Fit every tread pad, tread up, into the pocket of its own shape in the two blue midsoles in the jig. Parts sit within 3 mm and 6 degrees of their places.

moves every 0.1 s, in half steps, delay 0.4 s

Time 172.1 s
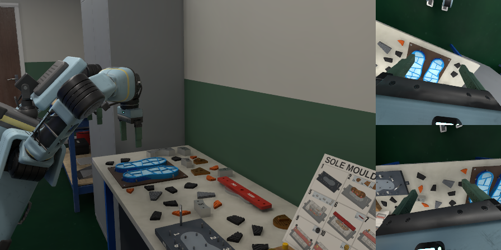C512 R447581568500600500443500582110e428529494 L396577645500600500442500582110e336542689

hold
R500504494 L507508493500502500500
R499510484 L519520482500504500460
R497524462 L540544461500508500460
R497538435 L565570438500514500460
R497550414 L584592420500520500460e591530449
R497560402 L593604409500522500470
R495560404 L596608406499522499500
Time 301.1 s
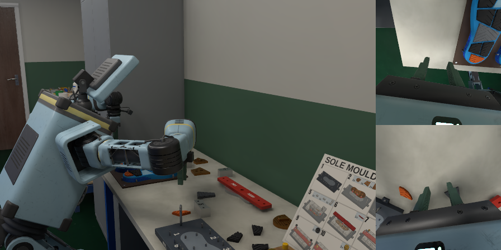C512 R493626588500600500524500597041e483577512 L405615704500600500530500405043e343573747

R526454452
R543470423500504500500
R555492403500506500500
R560500391500506500500
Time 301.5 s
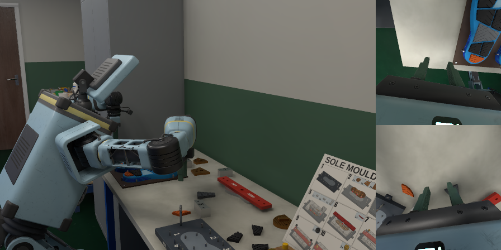C512 R494620586500600500524500597057e482576511 L405615704500600500530500405043e343573747

R561500386499506499500
R564500387499508499500
R564500387499508499500
R563502385499506499500
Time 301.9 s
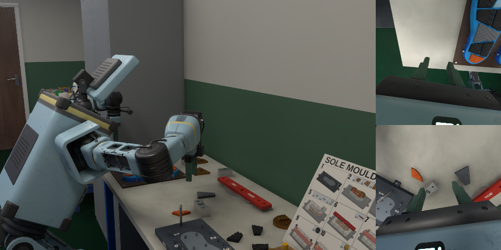C512 R504616570500600501527499596065e475579502 L405615704500600500530500405043e343573747

R563500385499506499500
R564500387499506499500
R563502391499506499500
R555516403499506499500
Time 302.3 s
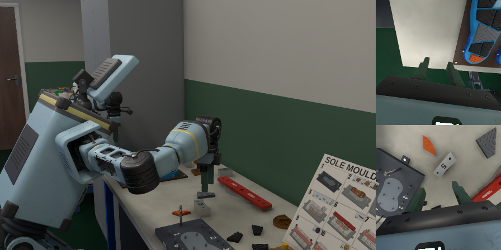C512 R520616542500600501532499595065e464584492 L405615704500600500530500405043e343573747

R546532423499504499500
R529556452
R515574478
R506568492
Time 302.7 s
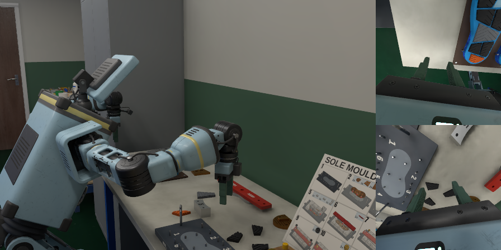C512 R533617518500600501537499593065e463584491 L405615704500600500530500405043e343573747

R503546497
R501524501
R500508503500502500500
hold
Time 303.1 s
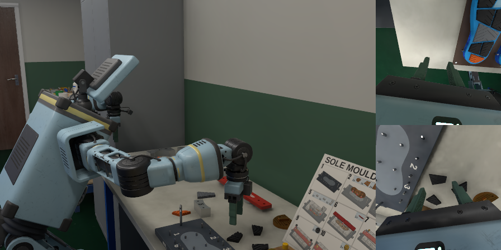C512 R537631511501600501537499593065e463585491 L405615704500600500530500405043e343573747

R500498500
R500500500
R501506501
R501514501
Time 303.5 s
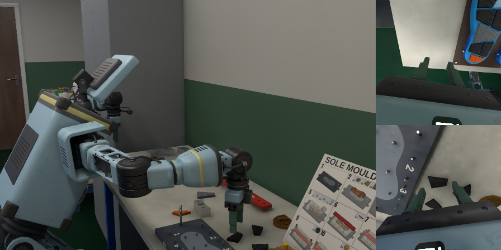C512 R537634512500600501538499592065e462585491 L405615704500600500530500405043e343573747

R501522501500498500500
R501526501
R501526501
R500524500
R500518500
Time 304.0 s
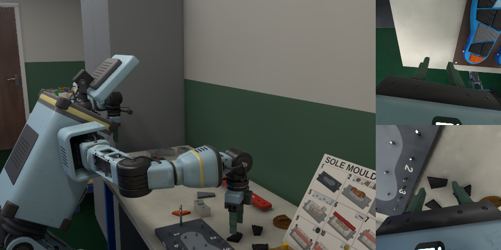C512 R537635512501600501538499592065e463585491 L405615704500600500530500405043e343573747

R500510500
hold
hold
R500500500500500500483
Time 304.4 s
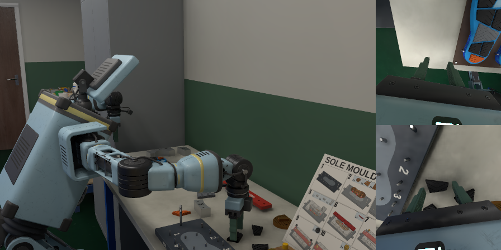C512 R537641512500600501538499593065e463585491 L405615704500600500530500405043e343573747

hold
hold
hold
R500500500500500500494
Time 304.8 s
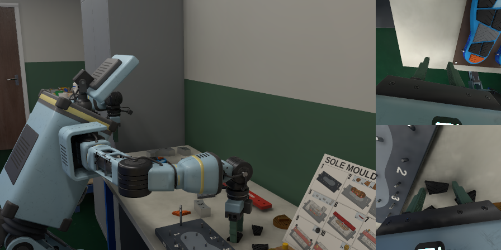C512 R537642512501600501538499593065e463586491 L405615704500600500530500405043e343573747

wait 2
R500482500
R500460500
R501432501
R498416504
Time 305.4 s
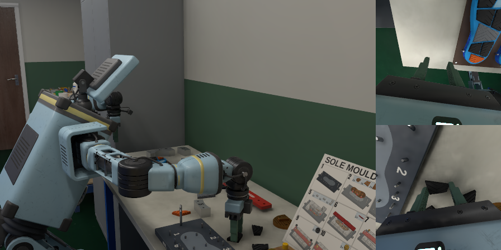C512 R537642512501600501538499593051e463586491 L405615704500600500530500405043e343573747

R494420514500496500500
R487436531500494500500
R476464557500488500500
R465488583499482501500
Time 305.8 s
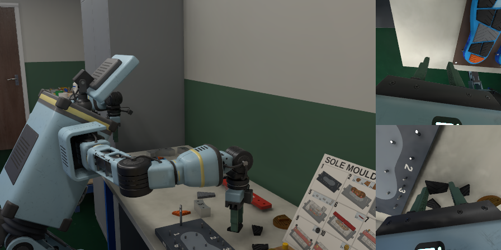C512 R537629512501600501538499593051e463584491 L405615704500600500530500405043e343573747

R456500603499480501500
R450500614501478501500
R447500617503476500500
R447500617501476501500
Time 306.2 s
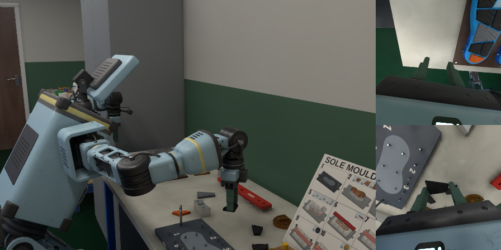C512 R532620524501600500529500596051e464584492 L405615704500600500530500405043e343573747

R448502618501476501500
R448502618501476501500e542490537 Le499500499
R448500618501476501500e548488546
R448500618501476501500e553486555
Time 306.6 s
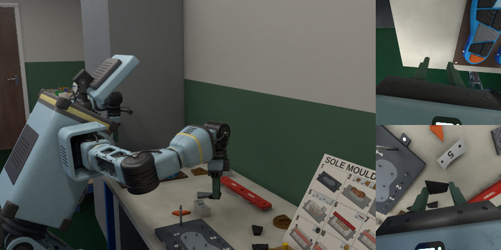C512 R520620548501600500512500599051e468583495 L405615704500600500530500405043e343573747

R447502617501474501500e554486565
R447500617503476500500e555486574
R447500617501476501500e556486584
R447500617501476501500e553488593
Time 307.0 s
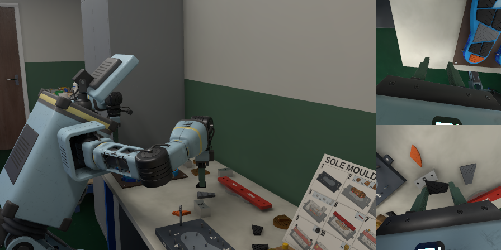C512 R510620571501600500496500600051e475582502 L405615704500600500530500405043e343573747

R448500618501476501500e548486602
R449500615500476500500e541486609
R449498615501476499500e532488615
R447500617503476500500e522490618
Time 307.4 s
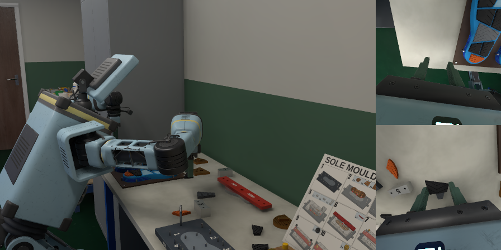C512 R497620599500600500475500597051e490578523 L405615704500600500530500404043e343573747

R447500617501476501500e513490624
R449502615501476501500e503490622
R450504614501476501500
R452508610501478499500
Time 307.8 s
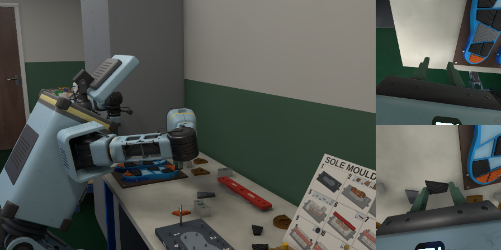C512 R485620625500600500458500591051e497575549 L405615704500600500530500405043e343573747

R456528594501480499500
R464550574500484500500
R480552543501490501500
R492540518
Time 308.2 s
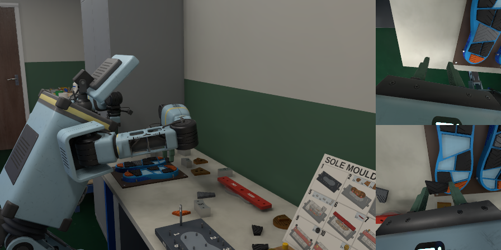C512 R474621649500600500443500582051e495574576 L405615704500600500530500405043e343573747

R498522504
hold
hold
hold
